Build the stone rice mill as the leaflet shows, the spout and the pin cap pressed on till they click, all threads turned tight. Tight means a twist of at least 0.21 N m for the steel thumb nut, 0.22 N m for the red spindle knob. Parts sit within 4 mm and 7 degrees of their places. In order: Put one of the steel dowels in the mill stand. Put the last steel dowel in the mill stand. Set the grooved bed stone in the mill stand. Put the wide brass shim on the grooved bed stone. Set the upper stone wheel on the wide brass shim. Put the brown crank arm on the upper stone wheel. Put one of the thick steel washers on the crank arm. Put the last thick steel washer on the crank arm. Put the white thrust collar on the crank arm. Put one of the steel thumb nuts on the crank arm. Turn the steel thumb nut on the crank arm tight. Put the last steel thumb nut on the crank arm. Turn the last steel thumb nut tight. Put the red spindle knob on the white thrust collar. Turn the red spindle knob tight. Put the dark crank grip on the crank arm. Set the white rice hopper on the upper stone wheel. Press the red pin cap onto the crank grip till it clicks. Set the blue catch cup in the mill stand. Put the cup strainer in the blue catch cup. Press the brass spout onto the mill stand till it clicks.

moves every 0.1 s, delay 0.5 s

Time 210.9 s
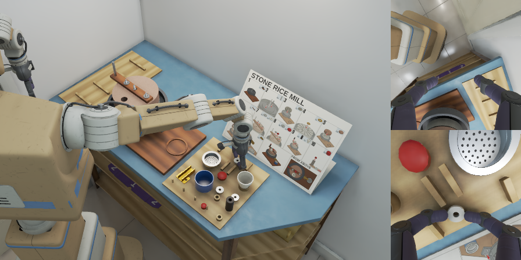C550 R540800468500600500473500596023t500480630i500520630e501700438 L354743501500600500461500592061t500539646i500461646e312647472

R458474526499486501500
R458474526499487500500t500503499i500495498
R458474526500487500500
R459474526500487501500e486486525
R459474526499487501500
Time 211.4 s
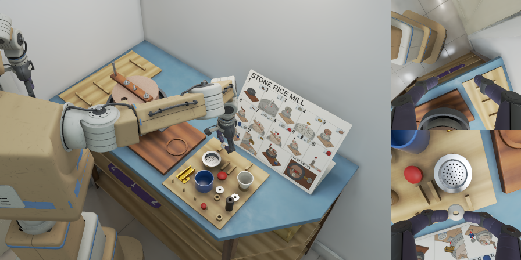C550 R522785479500600500451500587022t500481630i500519630e507685435 L354743501500600500461500592061t500539646i500461646e312647472

R459473526499487500500
R458473525500487500500
R457473525500486500500
R457474523500486500500
R457474522500486500500
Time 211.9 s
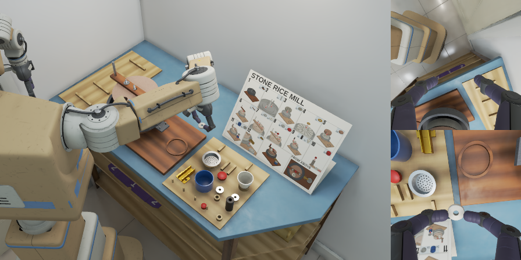C550 R503774492500600499434501575022t500481630i500519630e501678445 L354743501500600500461499592061t500539646i500461646e313647472

R457475521500486501500e465483525
R455475520500486501500e463480524
R454475518500485500500
R452477516500485500500
R451482514500485500500e457487518
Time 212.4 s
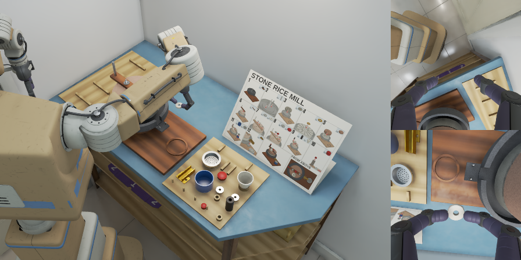C550 R478759507501600500416501554022t500481630i500519630e490671456 L354743501500600500461499592061t500539646i500461646e313647472

R451484513501484500500
R456491509501484500500
R464499505500486500500
R478506502500491500500
R491510500501495501500
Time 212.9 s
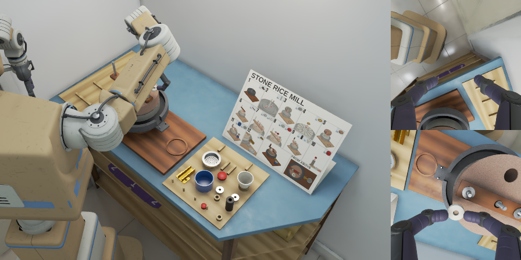C550 R456749516501600499405501532022t500481630i500519630e471662467 L354743501500600500461500592061t500539646i500461646e313647472

R498508498
hold
R500498498500500500500
hold
hold
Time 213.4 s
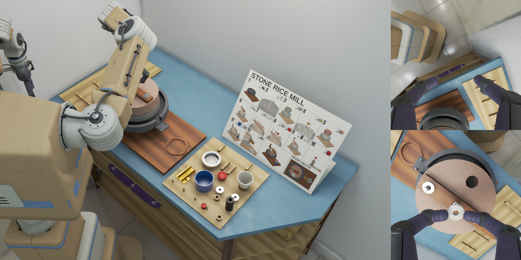C550 R441750519500600500401500511022t500481630i500519630e459662470 L354743501500600500461500592061t500539646i500461646e313647472

hold
hold
R500499498
R501500498
hold
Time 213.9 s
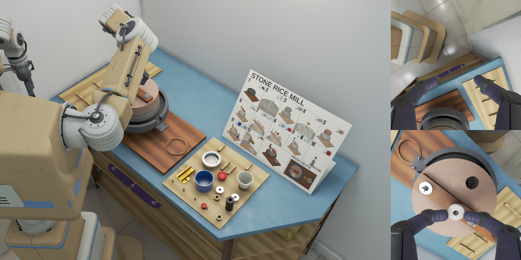C550 R441751519500600500401500511022t500481630i500519630e459663470 L354743501500600500461500592061t500539646i500461646e313647472

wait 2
R500499499
R500500500501500499500
R500501500
R500502499
R500503499501500500500
R500504498
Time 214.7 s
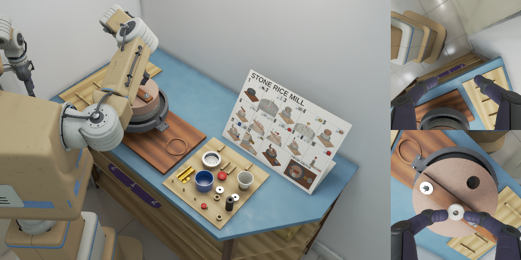C550 R442751520500600500401500511022t500481630i500519630e459663470 L354743501500600500461500592061t500539646i500461646e313647472

R500504498
R499505498
R499504498
R499504498
R500504498
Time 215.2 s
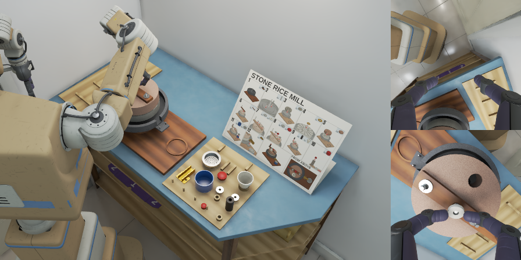C550 R442753520501600502401501511022t500481630i500519630e460664471 L354743501500600500461500592061t500539646i500461646e313647472

R500504498
R500503498
R499501498
R499498498
hold
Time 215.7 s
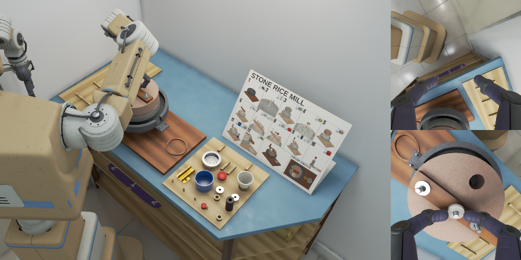C550 R442756520501600502401501511022t500481630i500519630e459666471 L354743501500600500461500592061t500539646i500461646e313647472

hold
hold
hold
hold
Rt500502499i500498499
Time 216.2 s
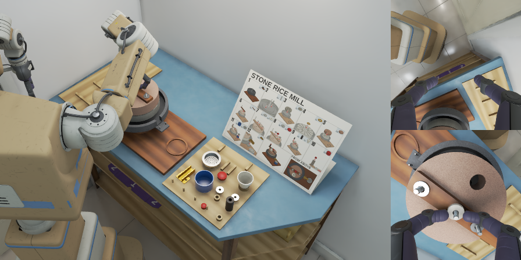C550 R442757520501600502401501511020t500481630i500518629e459667471 L354743501500600500461500592061t500539646i500461646e313647472

Rt500501500i500499500
Rt500498500i500502500
Rt500497500i500503500
Rt500497500
Rt500498500i500503500
Ri500502501
Rt500499500
R499494498
R499484498
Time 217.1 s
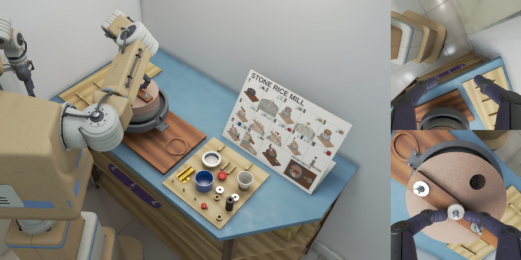C550 R442757520501600502401501511027t500478630i500522630e459667471 L354743501500600500461500592061t500539646i500461646e313647472

R504476493
R516475483
R528481472
R535490465
R539496461499500500500
R538500460
R537503459
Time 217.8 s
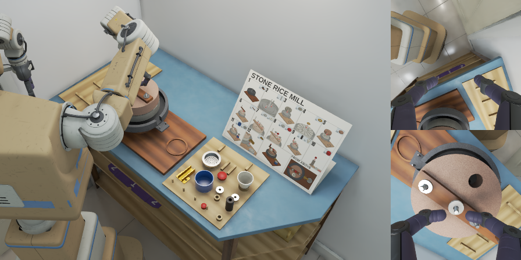C550 R443750519501600502401501510028t500477630i500522630e465661469 L354743501500600500461500592061t500539646i500461646e313647472

R536504459e536500468
R535504459e532502467
R535504459
R534504461
R530503466
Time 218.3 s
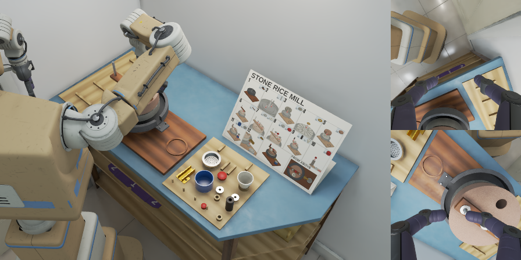C550 R463747501501600502401501511028t500477630i500522630e490659454 L354743501500600500461500592061t500539646i500461646e313647472

R525502472
R517500481
R510499487
R503499494
hold
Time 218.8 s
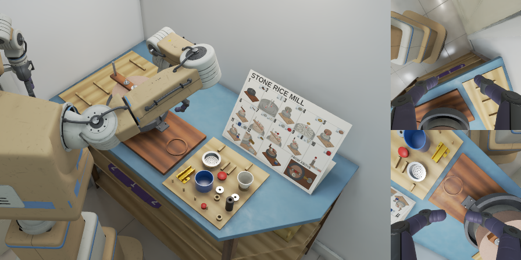C550 R484751479501600502401500511028t500477630i500522630e507663433 L354743501500600500461500592061t500539646i500461646e313647472

hold
hold
hold
hold
R498498499
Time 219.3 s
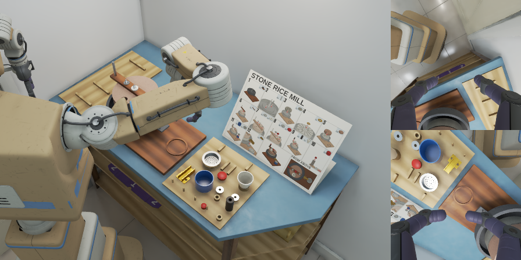C550 R489751473501600501401501511028t500477630i500522630e510665427 L354743501500600500461500592061t500539646i500461646e313647472

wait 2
R499498499
hold
Rt500499501i500501501
Rt500490509i500510509
Rt500475516i500528516
Rt500458515i500542515
Rt500461507i500536507
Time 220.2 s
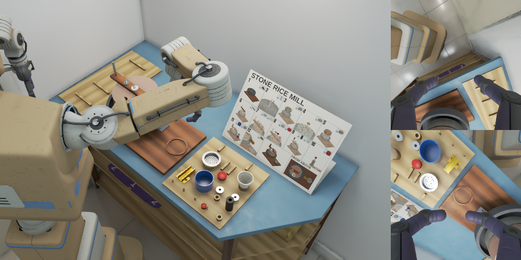C550 R489751473501600501401501511028t500477630i500522630e510665427 L354743501500600500461500592061t500539646i500461646e313647472

Rt500475500i500524500
Rt500490498i500511498
hold
hold
R504500495t500509500i500491500
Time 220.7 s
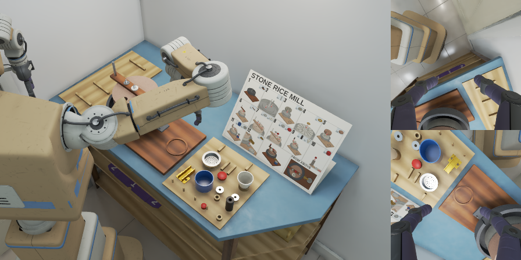C550 R489751473501600501401501511119t500431648i500566648e510665427 L354743501500600500461500592061t500539646i500461646e313647472

R509503492t500512500i500488500
R515506488499501501500t500511499i500489499
R519507485497501503500t500508499i500490499
R523509483496501504500t500506500i500489500
R524510483496501504500t500505500i500487500
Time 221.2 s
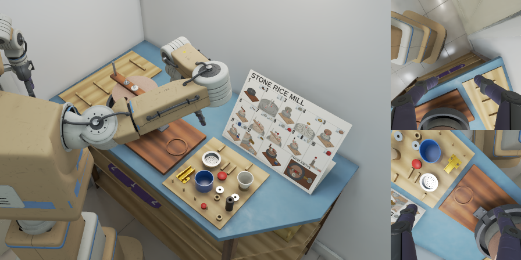C550 R490751473501600501401501511126t500428647i500571647e511665427 L354743501500600500461500592061t500539646i500461646e313647472

R523511482496501504500t500506500i500487500
R523512481496501504500t500507500i500488500
R523512481497501504500t500508500i500488500
R522512481498501503500t500508500i500488500
R520513480500502502500t500508500i500488500
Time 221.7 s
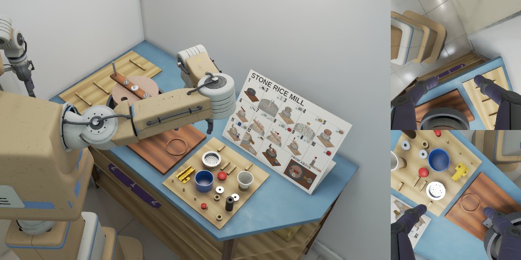C550 R500756466495600496401496512092t500443646i500552647e513670419 L354743501500600500461500592061t500539646i500461646e313647472

R519513479t500508500i500495500
R518513477501501500500t500508500i500495500
R518513477501501499500t500511500
R517513476502502498500t500508500i500499500
R517512476502501497500t500504499i500492498
